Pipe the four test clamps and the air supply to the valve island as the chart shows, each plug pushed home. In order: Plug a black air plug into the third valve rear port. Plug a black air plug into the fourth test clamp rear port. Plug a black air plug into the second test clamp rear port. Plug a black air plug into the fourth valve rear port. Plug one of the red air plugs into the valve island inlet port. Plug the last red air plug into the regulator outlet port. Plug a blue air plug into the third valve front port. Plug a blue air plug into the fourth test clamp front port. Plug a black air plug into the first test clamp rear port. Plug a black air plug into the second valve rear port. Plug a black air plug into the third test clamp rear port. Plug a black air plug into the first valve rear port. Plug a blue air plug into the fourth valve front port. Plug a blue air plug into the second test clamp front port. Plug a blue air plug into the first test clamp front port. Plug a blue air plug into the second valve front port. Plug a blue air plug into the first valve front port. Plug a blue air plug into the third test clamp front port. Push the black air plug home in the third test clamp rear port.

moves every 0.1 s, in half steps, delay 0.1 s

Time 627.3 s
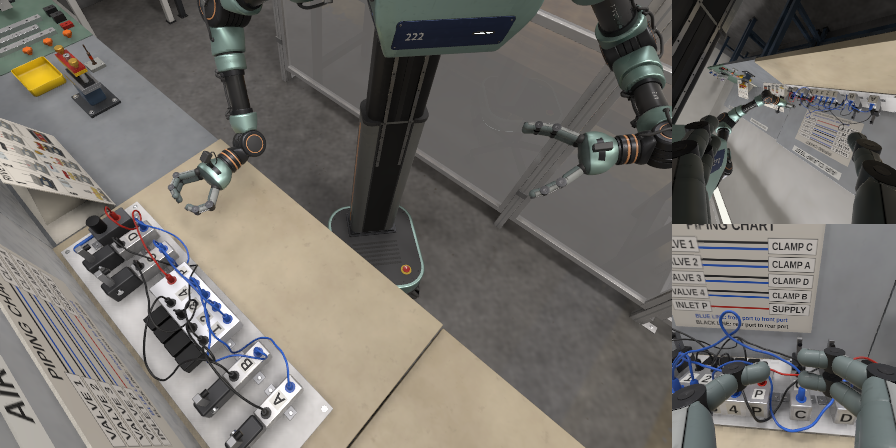C559 R408686369437513423422492562024t500479630i512520631m488520631e438613459 L611648378407535511502536407126t500575645i512426647m488426647e676626450

R427526470528482488500
R431524469533482491500
R437520472533484493500
R444516472533484493500
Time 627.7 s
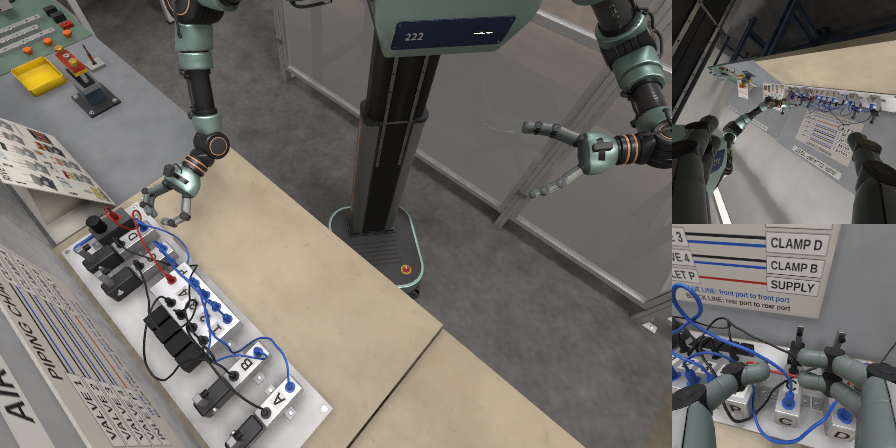C559 R393692362449533420414488550024t500479630i512520631m488520631e427603446 L610648378407535511502536407126t500575645i512426647m488426647e676626450

R448516472533486493500
R450520471535490491500
R451522471535492489500
R460522471531496484500
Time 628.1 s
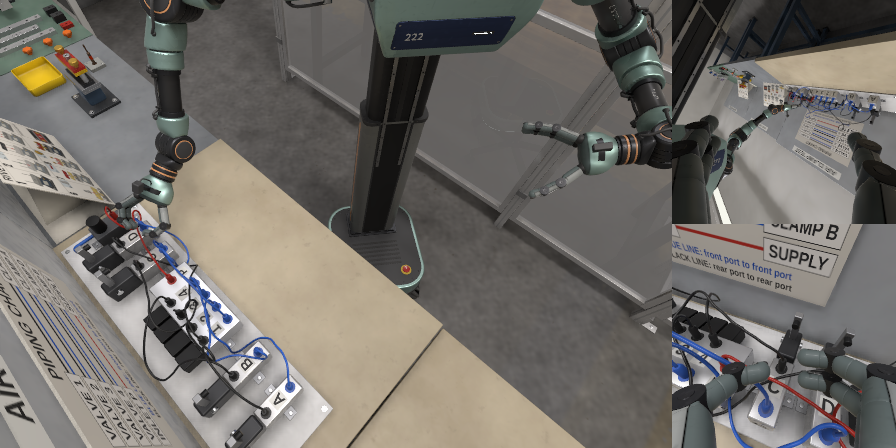C559 R381697356460554426409482537024t500479630i512520631m488520631e422596434 L610648378407535511502536407126t500575645i512426647m488426647e676626450

R467524476531502480500
R480526481528502476500
R493526485524500475500
R502526491521498473500
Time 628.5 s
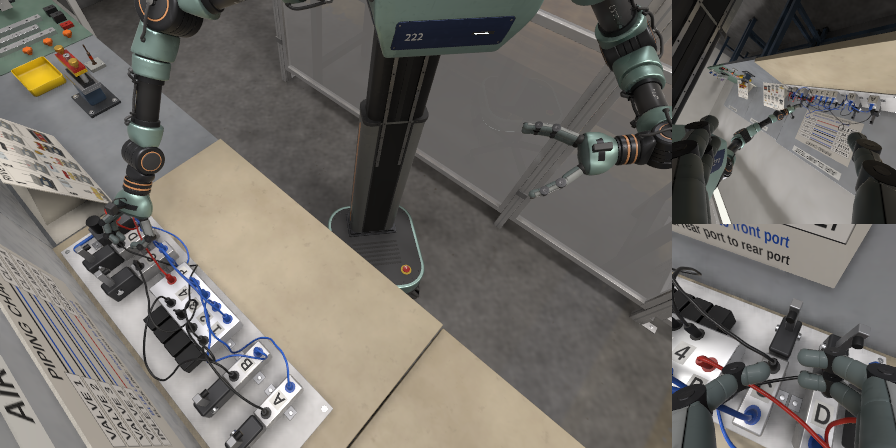C559 R374703350469574440406487533024t500479630i512520631m488520631e422600429 L610648378407535511502536407126t500575645i512426647m488426647e676626450

R511526496519498474500
R512518500515498481500
R506508501506500491500
hold
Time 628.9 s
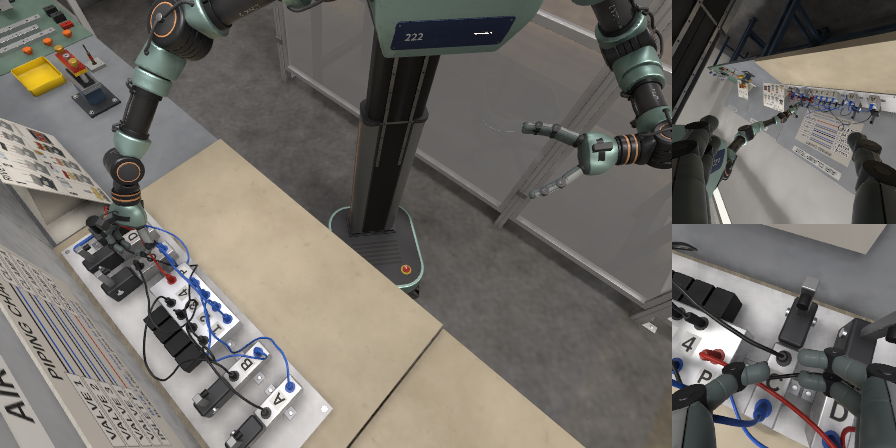C559 R376709349484585450405500531024t500479630i512520631m488520631e425608425 L610648378407535511502536407126t500575645i512426647m488426647e676626450

hold
hold
hold
R503496504
R503494504
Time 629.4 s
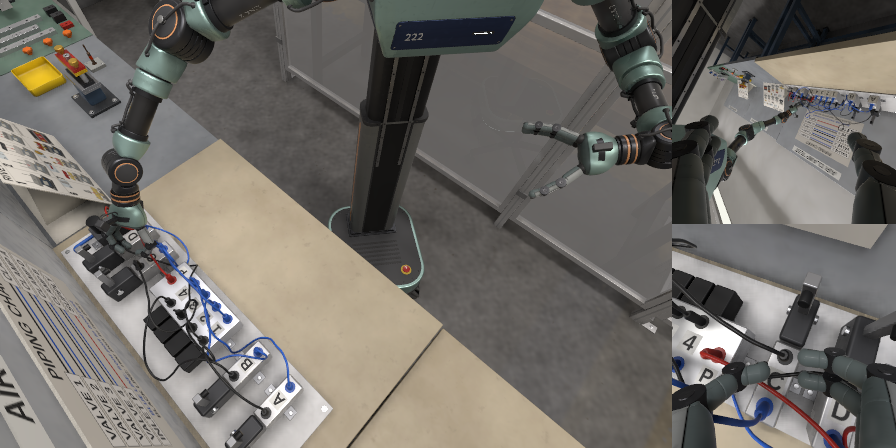C559 R376709349485586451405500531024t500479630i512520631m488520631e425609424 L610648378407535511502536407126t500575645i512426647m488426647e676626450

hold
hold
hold
R497506496
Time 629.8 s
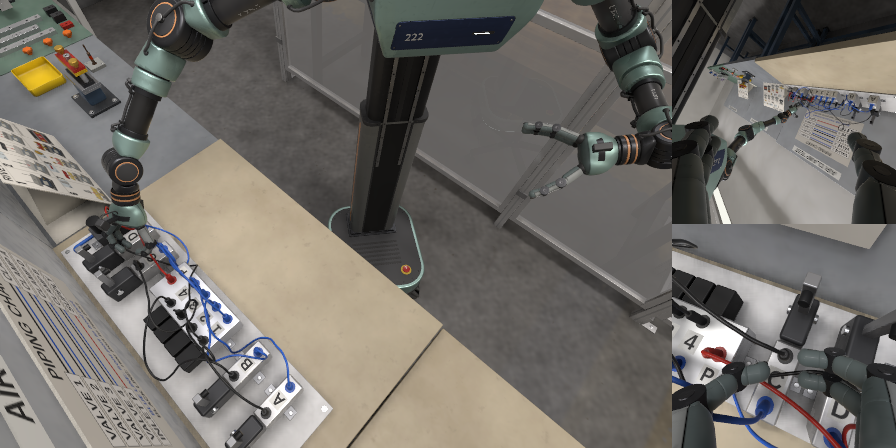C559 R376709349485586451405500531024t500479630i512520631m488520631e425608424 L610648378407535511502536407126t500575645i512426647m488426647e676626450

R496518491
R498524490
R500524490
R498520492
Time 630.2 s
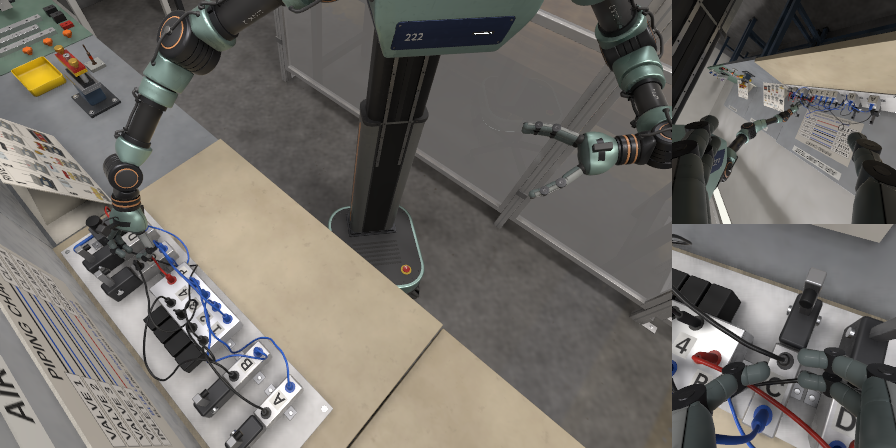C559 R376713347485586451405501531024t500479630i512520631m488520631e428614422 L610648378407535511502536407126t500575645i512426647m488426647e676626450

R499520496
R500518498500500502500
R500516500
R500510502
